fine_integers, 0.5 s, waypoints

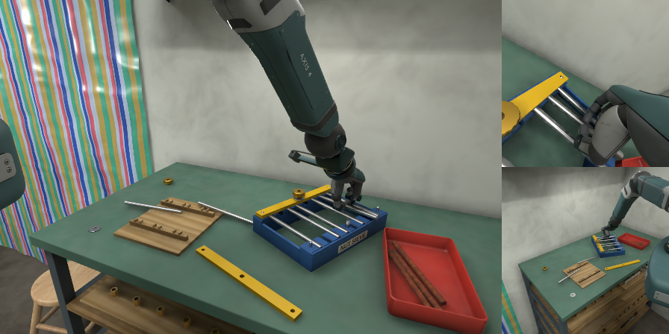R 557 -499 36, 4 -3 -100, 68 -73 5, 0, tips 18 36 106, 19 55 108, 7 45 63. Base. Camera -112 -331 393, 93 8 -36, 9 -100 0
55712,-49875,3623,28796,11379,409,0,1759,3615,10599,1906,5488,10811,663,4531,6286,0,0,0

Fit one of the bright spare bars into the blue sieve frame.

56880,-48813,3518,28899,11253,727,0,1853,4603,10097,2062,4495,10113,664,4547,6293,5,0,4
